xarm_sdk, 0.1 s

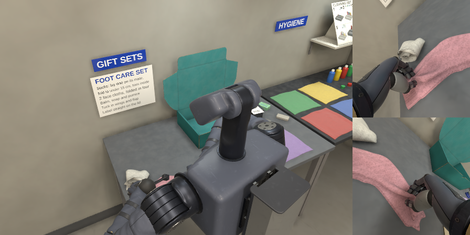R 351 -109 820, 2 -1 -100, 91 -41 2, 18, tips 15 30 125, 21 63 126, 4 63 125, -12 63 122, -27 65 109. L 423 135 821, 2 -1 -100, -100 4 -2, 12, tips 15 -34 124, 21 -61 125, 4 -61 125, -13 -62 122, -28 -62 109. Base. Camera -282 430 1809, 66 -48 -58, -61 -79 -3
right.set_servo_cartesian([351.0, -109.3, 819.7, 178.7, 0.2, 65.8])
right.set_gripper_position(156)
right.move_thumb(15.1, 30.0, 124.5)
right.move_index(20.8, 62.6, 125.6)
right.move_middle(3.7, 62.6, 125.4)
right.move_ring(-12.4, 63.1, 121.8)
right.move_little(-27.3, 64.5, 109.3)
left.set_servo_cartesian([423.2, 134.5, 820.6, -178.9, -0.3, -92.3])
left.set_gripper_position(105)
left.move_thumb(15.4, -34.4, 123.9)
left.move_index(20.9, -61.0, 125.1)
left.move_middle(4.2, -61.4, 125.2)
left.move_ring(-12.5, -61.9, 121.6)
left.move_little(-27.6, -61.9, 109.5)
base.move(0.0, 0.0, 0.0)

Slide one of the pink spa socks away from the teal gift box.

right.set_servo_cartesian([349.1, -108.9, 819.6, 178.7, 0.2, 65.8])
right.set_gripper_position(202)
right.move_thumb(15.2, 27.8, 124.4)
right.move_index(20.9, 66.0, 125.1)
right.move_middle(3.8, 66.1, 125.4)
right.move_ring(-12.4, 66.7, 121.8)
right.move_little(-27.3, 68.1, 109.4)
left.set_servo_cartesian([421.3, 134.9, 820.5, -178.9, -0.3, -92.3])
left.set_gripper_position(201)
left.move_thumb(14.4, -28.3, 123.9)
left.move_index(20.9, -65.0, 125.1)
left.move_middle(4.2, -64.4, 125.2)
left.move_ring(-12.5, -64.9, 121.6)
left.move_little(-27.6, -66.9, 109.5)
